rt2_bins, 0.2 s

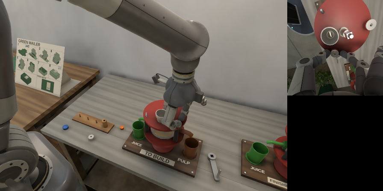R 480 -228 227, 4 0 -100, 100 -5 4, 30, tips 0 -28 175, 30 124 157, 0 26 178, -30 125 157. Base. Camera 96 -404 658, 60 51 -61, 63 -78 -3

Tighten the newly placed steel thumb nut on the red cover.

0 128 128 128 128 128 128 214 128 131 128 128 128 128 128 124 128 128 128 128 128 128 128
